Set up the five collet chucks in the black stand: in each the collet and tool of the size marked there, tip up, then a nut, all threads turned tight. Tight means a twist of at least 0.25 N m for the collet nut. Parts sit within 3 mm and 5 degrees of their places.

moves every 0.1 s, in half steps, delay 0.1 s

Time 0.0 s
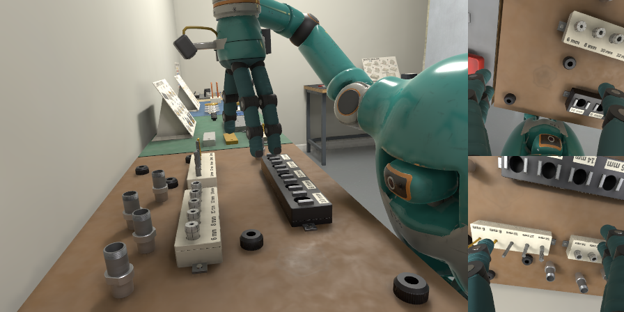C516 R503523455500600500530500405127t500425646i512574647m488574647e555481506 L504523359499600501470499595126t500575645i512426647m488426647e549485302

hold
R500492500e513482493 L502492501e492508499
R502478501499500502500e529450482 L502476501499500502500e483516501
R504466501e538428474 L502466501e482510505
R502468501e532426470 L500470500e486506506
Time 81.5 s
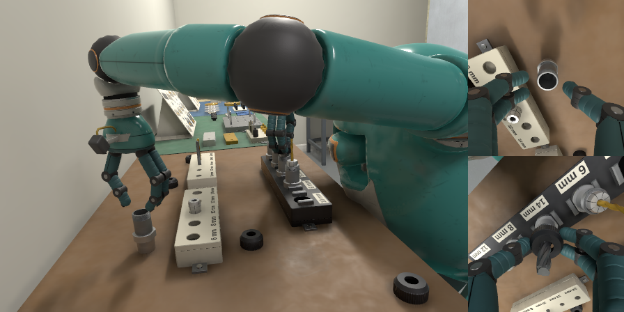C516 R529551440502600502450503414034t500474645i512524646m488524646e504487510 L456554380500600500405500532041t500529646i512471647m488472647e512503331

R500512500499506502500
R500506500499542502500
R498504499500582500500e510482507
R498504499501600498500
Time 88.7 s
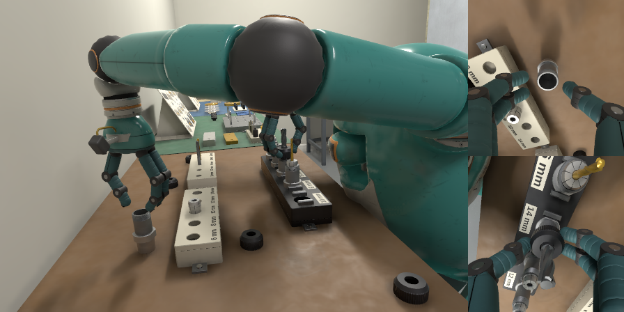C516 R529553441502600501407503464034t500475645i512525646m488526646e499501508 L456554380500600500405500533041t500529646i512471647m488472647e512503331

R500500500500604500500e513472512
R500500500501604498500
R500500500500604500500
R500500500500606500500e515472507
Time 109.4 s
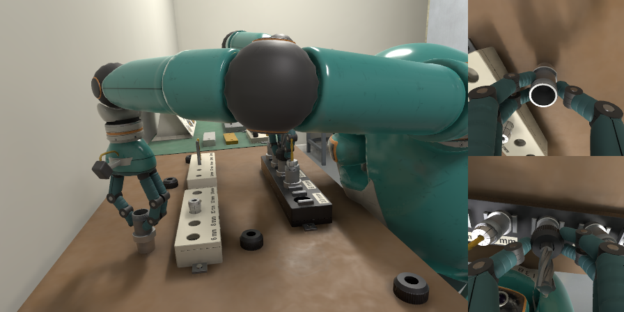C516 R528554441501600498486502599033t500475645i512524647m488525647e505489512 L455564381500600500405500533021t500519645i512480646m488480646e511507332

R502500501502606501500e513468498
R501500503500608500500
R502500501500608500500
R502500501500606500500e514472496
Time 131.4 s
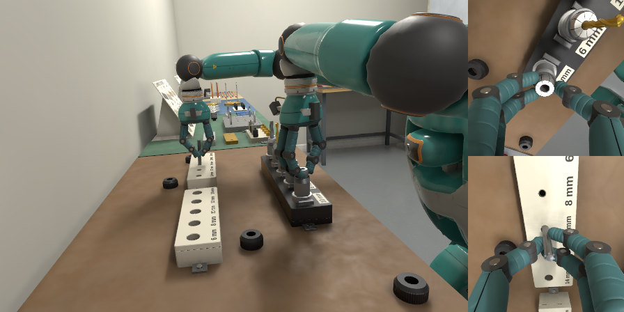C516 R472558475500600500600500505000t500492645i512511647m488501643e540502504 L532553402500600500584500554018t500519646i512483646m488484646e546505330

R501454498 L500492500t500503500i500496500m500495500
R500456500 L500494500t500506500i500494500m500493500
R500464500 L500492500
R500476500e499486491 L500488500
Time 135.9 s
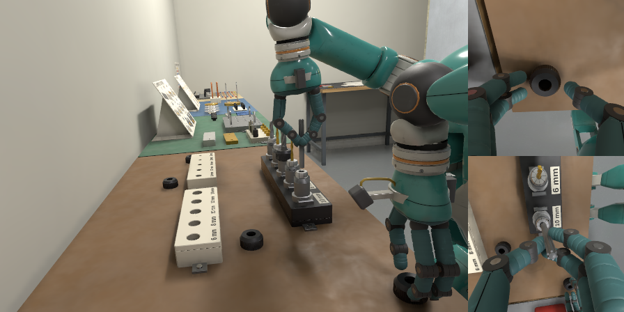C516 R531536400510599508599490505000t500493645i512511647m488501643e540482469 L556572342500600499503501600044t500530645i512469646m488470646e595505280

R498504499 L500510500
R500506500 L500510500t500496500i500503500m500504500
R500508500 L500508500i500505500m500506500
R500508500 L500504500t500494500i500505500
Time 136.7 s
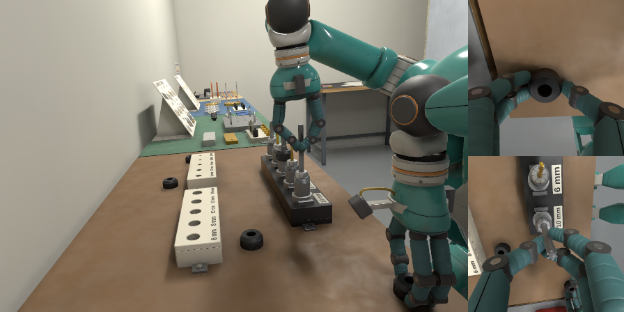C516 R531539400510599508599490505000t500493645i512511647m488501643e540483469 L555575342500600499503501600035t500527646i512474647m488474647e594506279

R499508502 Lt500486495i500510497m500512497
R500510500
R500510500
R500510500 Li500510497m500511497
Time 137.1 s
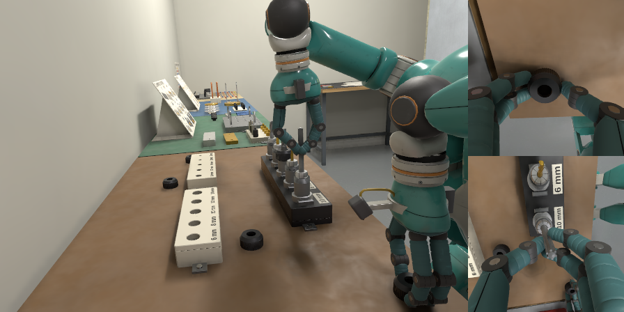C516 R531541400510599508599490504000t500492645i512510647m488501643e539484469 L555575342500600499503501600033t500525645i512475646m488475647e594506279

R500510500
R500512500
R500512500
R500510500 Lt500486496i500511498m500512497
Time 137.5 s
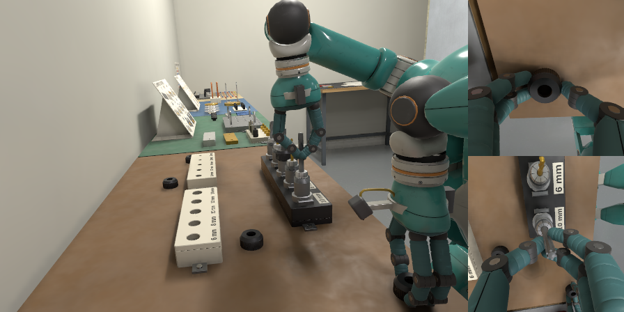C516 R531543401510599508599490505000t500492645i512510647m488501643e539485469 L555575342500600499503501600033t500525645i512475646m488476647e594506279

R500510500
R500510500 Lt500485495i500511497
R500506500
hold
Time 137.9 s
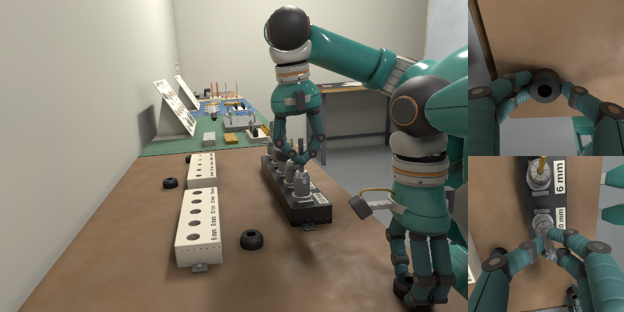C516 R531546401510599508599490504000t500492645i512510647m488501643e538486469 L555575342500600499503501600033t500525645i512475646m488476647e594506279

hold
Rt500506497i500490496m500498499
R500498500t500501500i500499500m500499500
Rt500499500i500501500m500501500
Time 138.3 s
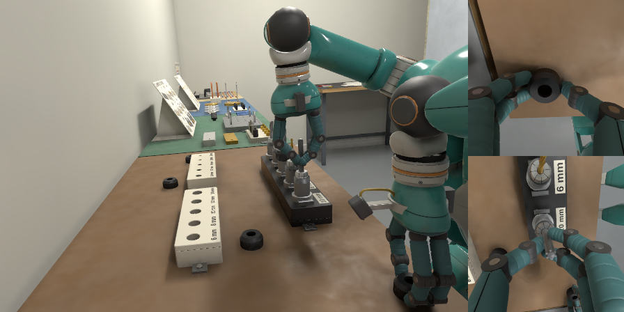C516 R531546400510599508599490504000t500492645i512510647m488501643e538486469 L555575342500600499503501600033t500525645i512475646m488476647e594506279

R500500500t500498500i500502500m500503500 L500498500
R500498500t500497499i500503499m500504500 L499480502
R500494500t500501499i500499499m500501500 L498460508502494501500
R500476500t500494500i500506499m500509501 L491442529500472500500
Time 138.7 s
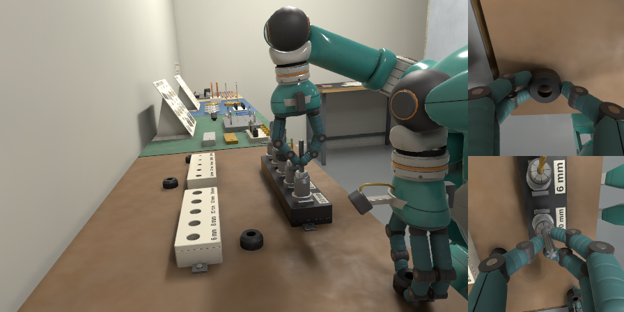C516 R531545400510599508599490504003t500489645i512513647m488504643e538486469 L555571343500600500501500600033t500525645i512475646m488476647e595505280

R499458502499498502500t500485501i500514500m500519503 L482432551500452500500
R491436510497494501500t500477501i500521500m500523503 L476430570500436500500e426482542
R479426519497490501500t500482500i500515500m500521502e515470513 L475436580500426500500e420476554
R459458535496478501500m500514501e507488525 L473440584500422500500
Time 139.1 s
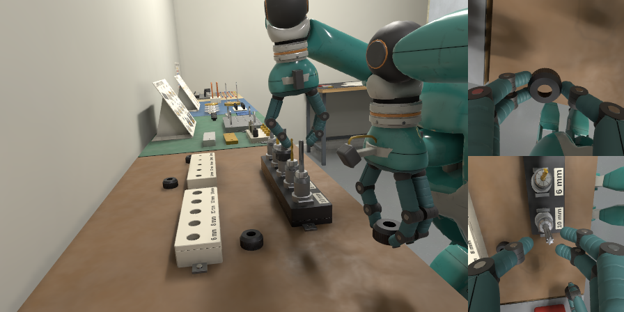C516 R529533402508599507599491509042t500469646i512531647m488525646e541481471 L551556357500600500457500590033t500525645i512475646m488476647e580501288

R440500550496468501500m500508500 L473440584500420500500
R433528560496464499500 L473442584498420499500
R433532560496464501500 L473440586499420502500
R433534559496464501500 L473442584499420502500e454454578
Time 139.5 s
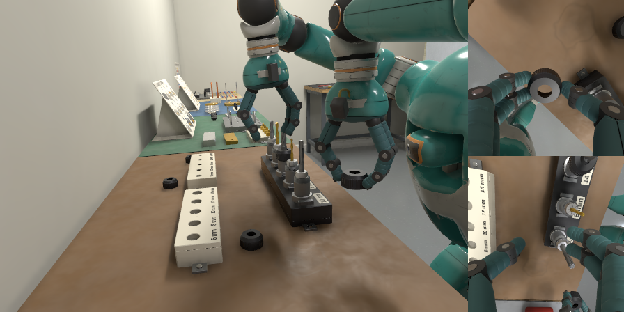C516 R517535413507600505595491531051t500466645i512533647m488533647e540484477 L545544373500600500417500556033t500525645i512475646m488476647e567496300

R434534557497462501500 L474444582500420500500e464450581
R435534559497464501500 L473448586502418501500
R435534559497464501500 L472458590501414503500
R433534559495462503500 L472472594499412502500
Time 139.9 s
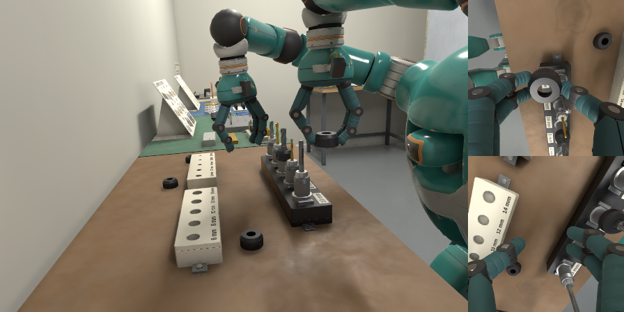C516 R500543427506600504580493559051t500465645i512533647m488533647e537493487 L538532395500600500401500488033t500525645i512475646m488476647e557484323

R433532559495464503500 L470488595499410502500
R433532559497464501500 L469502597501408503500
R433534559499462502500 L471512592502412501500
R433534559499462504500 L478520569502434501500
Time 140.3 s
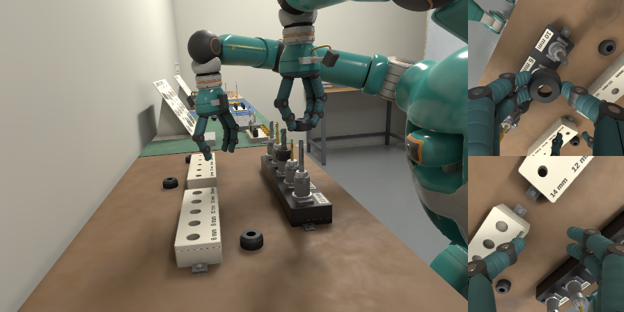C516 R487550439504600502564495577051t500465645i512533647m488533647e537498490 L532531413500600500425500434033t500525645i512475646m488476647e553480339

R433534559497464503500 L487524542501458503500
R434536557497464503500 L494516519501480503500e500496519
R439536554499464504500
R453536542499472504500
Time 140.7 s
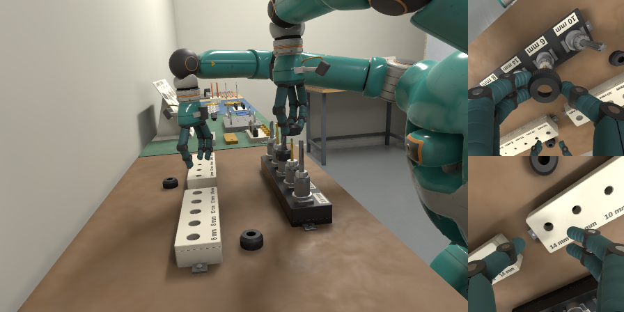C516 R472558452502600501540498592051t500465645i512533647m488533647e535505489 L530535422500600500446500416033t500525645i512475646m488476647e552479350

R469532526499482504500
R486520512
hold
R499500502500500500500
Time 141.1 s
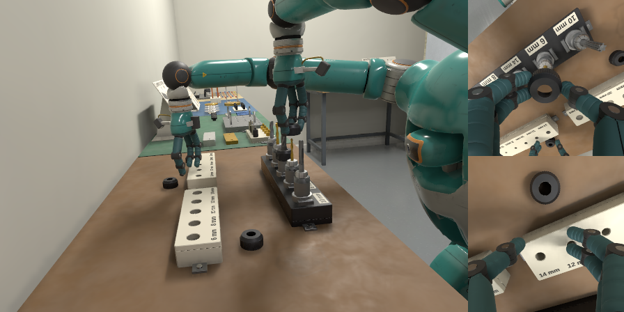C516 R466563457500600500529500596051t500465645i512533647m488533647e534509487 L530535421499600500446500416033t500525645i512475646m488476647e552479350

hold
hold
hold
L504500499 B502499500
L509498497 B504498500
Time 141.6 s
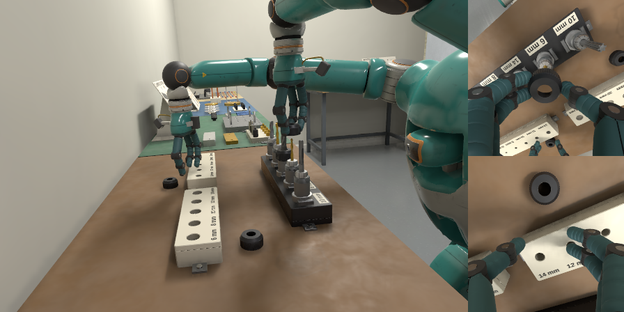C516 R466563457500600500529500596051t500465645i512533647m488533647e533509487 L530535421499600500446500416033t500525645i512475646m488476647e552479350

L513498498 B507498500
L516500497 B509497500
L521500492 B511496500
L524500491 B512495500
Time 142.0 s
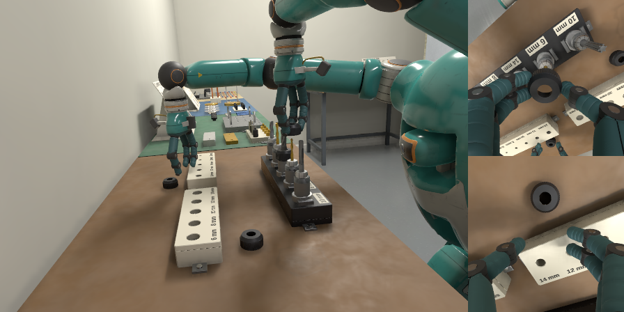C516 R462563458500600500529500596051t500465645i512533647m488533647e530509488 L530535421499600501446500416033t500525645i512475646m488476647e549478349

R500500500 L525498493 B513495500
L527498494 B513495500
L526500491 B513495500
L523500493 B512495500
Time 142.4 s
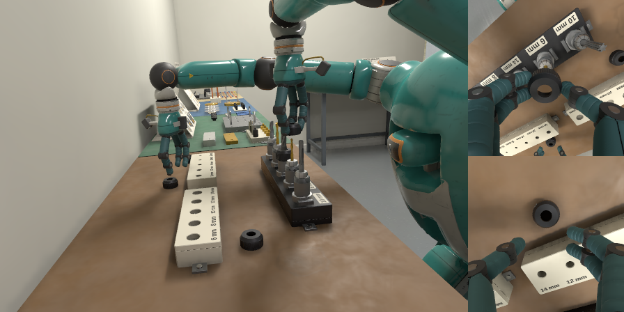C516 R456563460500600500529500596051t500465645i512533647m488533647e524509490 L530535421499600501446500416033t500525645i512475646m488476647e544476348

L521498494499500497500 B510496500
L518498495 B508497500
L514500496 B506498500
L507500498
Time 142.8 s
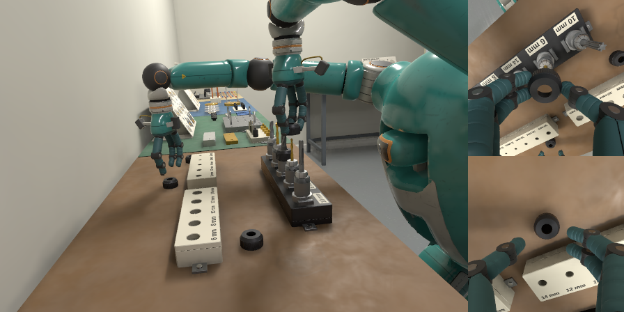C516 R452563461500600500529500596051t500465645i512533647m488533647e520509491 L530535422500600500446500416033t500525645i512475646m488476647e541476348

hold
hold
hold
hold
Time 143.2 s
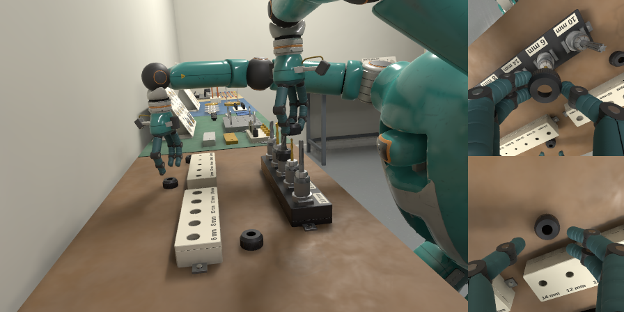C516 R452563461500600500529500596051t500465645i512533647m488533647e520509491 L530535422500600500446500416033t500525645i512475646m488476647e541476348

hold
R499510502
R497520503
R497532503
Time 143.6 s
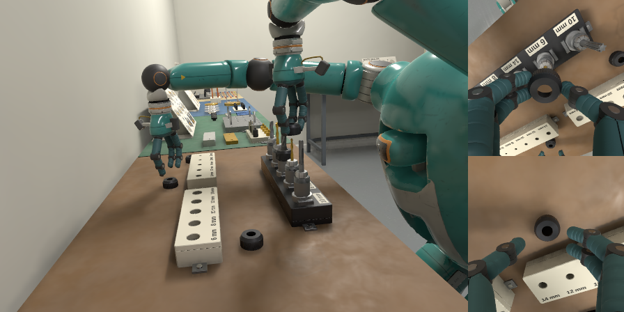C516 R452566461500600500529500596051t500465645i512533647m488533647e519510491 L530535422500600500446500416033t500525645i512475646m488476647e540476348

R497538501i500499500
R500534500t500504499i500496499m500497499
R502526501t500502500i500498500m500498500
R500516500t500505499i500496499m500496499
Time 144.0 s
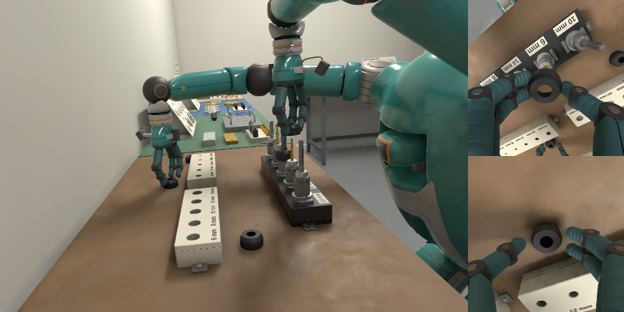C516 R452573461500600500529500596047t500468645i512531646m488532646e519514492 L530535422500600500446500416033t500525645i512475646m488476647e540476348

R500512500t500502500i500497500m500498500
R500508500t500504500i500495500m500496500
Rt500504501m500496501
R500502500i500496501m500496501
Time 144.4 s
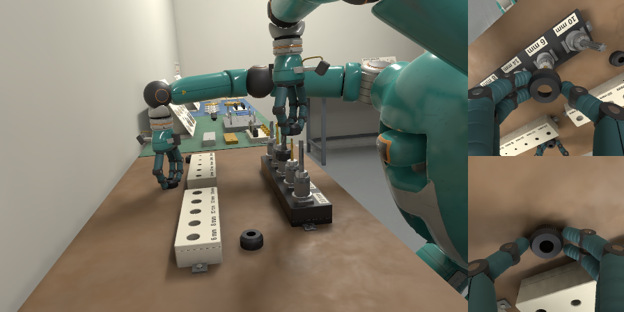C516 R451574461500600500530500596039t500472645i512527646m488528646e519515492 L530535422500600500446500416033t500525645i512475646m488476647e540476348

R500502500t500501500i500496500m500496500
R500502500t500499500i500495500m500495500
Rt500504499i500498499m500497499
Rt500511497i500495498m500494498
Rt500517495i500491497m500491497
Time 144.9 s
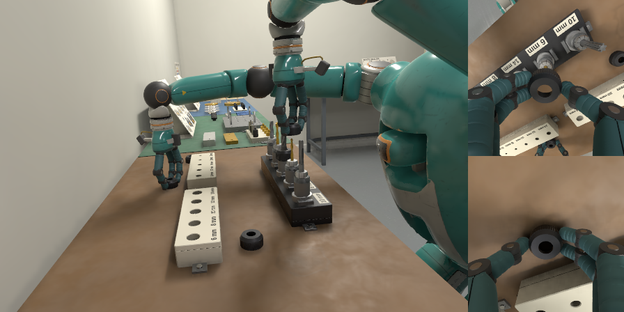C516 R451575461500600500529500596035t500473645i512524646m488525646e519515492 L530535422500600500446500416033t500525645i512475646m488476647e540476348

R500498500t500516495i500490497m500490497
R500482500i500489497m500489497 L503506499502500501500
R502462501500498500500 L503514497504500501500
R513442504500488500500 L501528496504500501500
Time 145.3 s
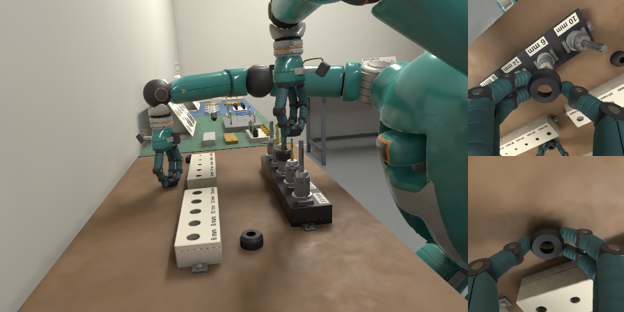C516 R451572461500600500529500596033t500474645i512524646m488525646e519514492 L530536422500600501446501416033t500525645i512475646m488476647e540476347

R527432507500472500500 L500540500
R553442513500448500500 L502550501
R578456518498426499500 L502554501
R588462522499416497500 L500544500
